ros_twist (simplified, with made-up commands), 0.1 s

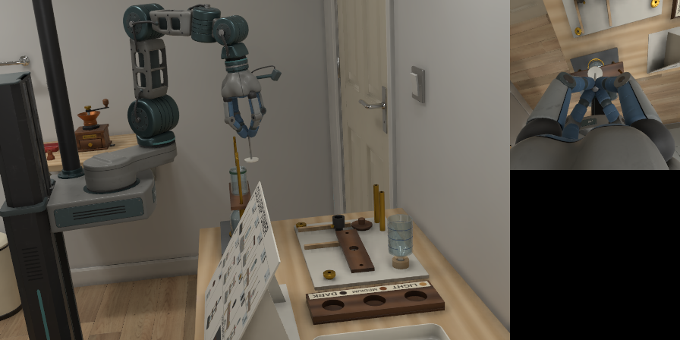R 437 -139 322, 8 -3 -100, -91 -41 -6, 9, tips 0 -14 157, 14 0 157, 0 14 157, -14 0 157. Base. Camera 177 -1686 692, 16 94 -29, 98 -20 -8

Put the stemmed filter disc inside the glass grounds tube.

twist: {linear: {x: -0.093, y: 0.017, z: -0.021}, angular: {x: 0.00, y: 0.00, z: 0.00}}
gripper: {position: 0.000}
thumb: {thumb_x: 0.000, thumb_y: 0.000, thumb_z: 0.000}
index: {index_x: 0.000, index_y: 0.000, index_z: 0.000}
middle: {middle_x: 0.000, middle_y: 0.000, middle_z: 0.000}
ring: {ring_x: 0.000, ring_y: 0.000, ring_z: 0.000}
cmd_vel: {linear: {x: 0.000, y: 0.000}, angular: {z: 0.00}}
